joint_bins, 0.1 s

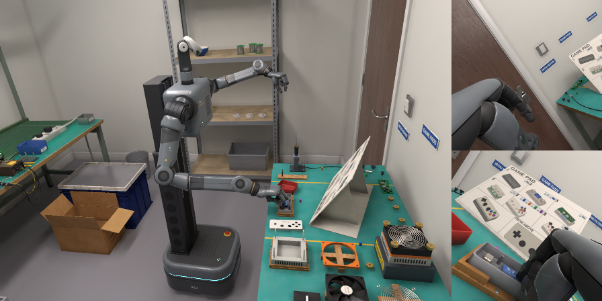R joints -15 28 -13 104 -11 -17 40, 550 -300 33, 52 7 -85, 85 1 53, 0, tips 23 44 81, 24 48 124, 6 44 75, -13 40 67. L joints -23 71 37 103 -72 52 151, 496 422 356, 37 -22 -90, -86 27 -42, 7, tips 16 -29 124, 25 -63 125, 6 -44 75, -13 -40 67. Torso joints 693. Base. Camera 647 -1534 910, -24 87 -44, 97 23 -8

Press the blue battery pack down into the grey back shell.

128 129 128 130 129 126 129 0 128 128 128 128 128 128 128 128 128 128 128 128 128 128 128 128 128 128 128 20 128 128 128 128 128 128 128 128 128 128 128 128 128 128 128 128
